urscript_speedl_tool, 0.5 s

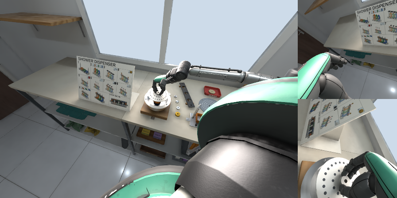R 64 411 449, -2 100 2, -68 -3 73, 17, tips 15 30 124, 24 60 125, 6 64 125, -10 43 56, -22 42 51. L -361 163 127, 0 100 0, 53 0 -85, 96, tips 15 12 123, 21 -106 124, 4 -106 125, -13 -107 122, -28 -104 102. Base. Head -32 45. Camera 554, 1 72 69, 100 -2 0

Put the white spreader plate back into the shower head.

speedl(in_tool([0.000, -0.002, 0.025, 0.00, 0.00, 0.00]), a=5) # right
rq_move(248) # right
set_thumb([0.000, 0.000, 0.000]) # right
set_index([0.000, 0.000, 0.000]) # right
set_middle([0.000, 0.000, 0.000]) # right
set_ring([0.000, 0.000, 0.000]) # right
set_little([0.000, 0.000, 0.000]) # right
speedl(in_tool([0.000, 0.000, 0.000, 0.00, 0.00, 0.00]), a=5) # left
rq_move(0) # left
set_thumb([0.000, 0.000, 0.000]) # left
set_index([0.000, 0.000, 0.000]) # left
set_middle([0.000, 0.000, 0.000]) # left
set_ring([0.000, 0.000, 0.000]) # left
set_little([0.000, 0.000, 0.000]) # left
set_base([0.000, 0.000, 0.000])
set_head([0.00, 0.00])
